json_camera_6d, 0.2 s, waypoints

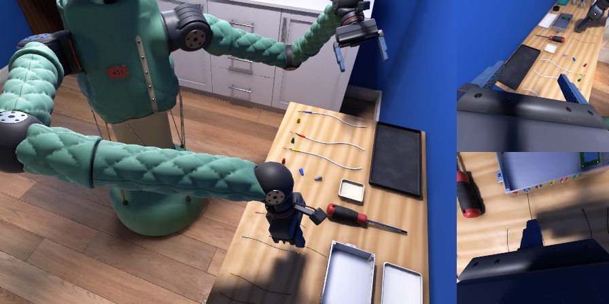R 170 215 773, 40 73 56, -37 68 -63, 0. L 402 -267 962, 15 97 -21, -96 19 20, 110. Camera 758, -1 -68 -73
{"right": {"position": [0.170, 0.215, 0.773], "rotation": [0.840, -0.039, -0.542, -0.372, 0.685, -0.626], "gripper": 0.000}, "left": {"position": [0.402, -0.267, 0.962], "rotation": [-0.234, -0.174, -0.956, -0.961, 0.192, 0.200], "gripper": 0.110}}

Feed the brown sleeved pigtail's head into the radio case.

{"right": {"position": [0.170, 0.215, 0.773], "rotation": [0.840, -0.039, -0.541, -0.372, 0.685, -0.626], "gripper": 0.000}, "left": {"position": [0.402, -0.267, 0.962], "rotation": [-0.235, -0.175, -0.956, -0.960, 0.193, 0.201], "gripper": 0.110}}
